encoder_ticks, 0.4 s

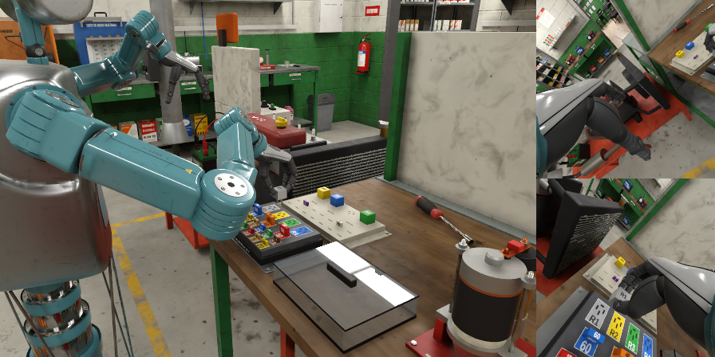R joints 65 36 -61 112 -151 87 -119, 555 -146 91, 11 0 -99, 99 0 11, 22, tips 15 29 124, 23 66 125, 7 66 125. L joints 97 47 -56 128 73 -109 71, 443 187 288, 0 0 -100, -100 0 0, 96, tips 15 12 123, 21 -106 124, 4 -106 125. Torso joints 287. Base. Camera 72 -958 480, 45 82 -36, 87 -49 -2
2790,2454,1353,3319,330,3034,699,22,15,29,124,23,66,125,7,66,125,3157,2579,1416,3501,2875,811,2851,96,15,12,123,21,-106,124,4,-106,125,287,0,0,2048

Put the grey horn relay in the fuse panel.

2764,2451,1330,3346,299,3041,732,7,18,59,111,22,51,120,5,52,118,3157,2579,1416,3502,2875,811,2851,96,15,12,123,21,-106,124,4,-106,125,287,0,0,2048
